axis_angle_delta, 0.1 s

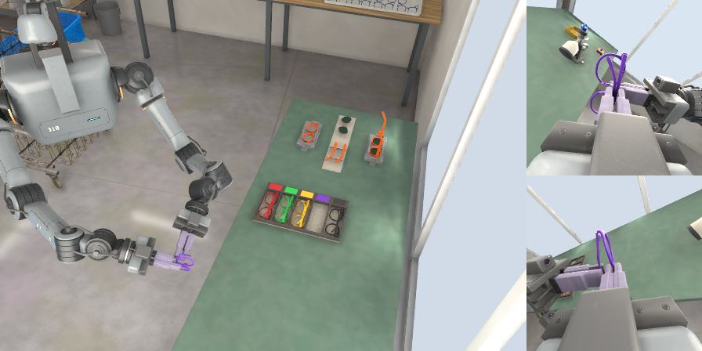R 738 142 241, 48 82 -32, 77 -57 -31, 4. L 717 161 250, 73 -62 -28, -50 -77 39, 9. Base. Camera 1469 28 1262, -64 33 -69, 44 90 2

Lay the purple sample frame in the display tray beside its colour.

right position: 0.0 0.1 0.0; rotation: -0.08 -0.13 -0.99 0.2; gripper: 1.9
left position: -0.1 -0.1 0.0; rotation: -0.29 0.14 -0.95 0.3; gripper: 0.6
base: 0.0 0.0 0.0
